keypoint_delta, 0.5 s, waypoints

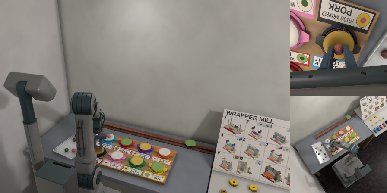R -250 1010 1261, 0 100 0, -100 0 0, 21. Base. Camera 1071, 2 46 89, 100 -3 0

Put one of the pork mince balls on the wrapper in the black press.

R500506500495501500504501500
